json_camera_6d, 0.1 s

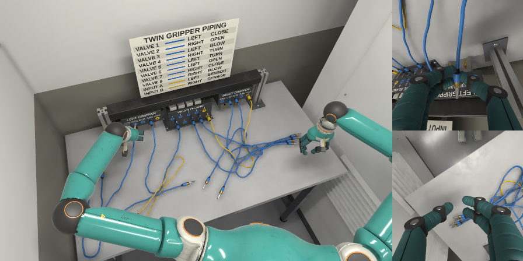R 447 78 1090, -2 59 81, -99 -14 7, 15, tips 0 -16 146, 12 16 146, -12 16 147. L -260 21 1153, 3 6 100, -100 -8 3, 6, tips 0 12 145, 12 -11 146, -12 -13 147. Base. Camera 1128, 2 -58 -82
{"right": {"position": [0.447, 0.078, 1.090], "rotation": [-0.153, 0.799, -0.582, -0.988, -0.137, 0.072], "gripper": 0.015, "thumb": [0.000, -0.016, 0.146], "index": [0.012, 0.016, 0.146], "middle": [-0.012, 0.016, 0.147]}, "left": {"position": [-0.260, 0.021, 1.153], "rotation": [-0.082, 0.995, -0.055, -0.996, -0.080, 0.033], "gripper": 0.006, "thumb": [0.000, 0.012, 0.145], "index": [0.012, -0.011, 0.146], "middle": [-0.012, -0.013, 0.147]}, "base": [0.000, 0.000, 0.000]}

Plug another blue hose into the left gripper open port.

{"right": {"position": [0.447, 0.078, 1.090], "rotation": [-0.153, 0.799, -0.582, -0.988, -0.137, 0.072], "gripper": 0.015, "thumb": [0.000, -0.017, 0.146], "index": [0.012, 0.017, 0.147], "middle": [-0.012, 0.016, 0.147]}, "left": {"position": [-0.272, 0.014, 1.154], "rotation": [-0.042, 0.993, -0.111, -0.999, -0.040, 0.013], "gripper": 0.000, "thumb": [0.000, -0.004, 0.139], "index": [0.012, 0.000, 0.142], "middle": [-0.012, -0.001, 0.142]}, "base": [0.000, 0.000, 0.000]}
